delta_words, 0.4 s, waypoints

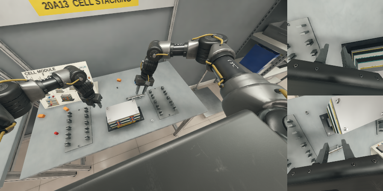R -22 554 426, -28 93 -23, -92 -33 -21, 37. L -323 632 367, 0 100 0, 100 0 -8, 37. Base. Camera 1601, 0 81 59, 100 0 0

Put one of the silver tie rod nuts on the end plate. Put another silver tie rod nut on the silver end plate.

R left 28 down 35 away 37 tipaway 15 ccw 37 tipright 9 L up 1 B500500500
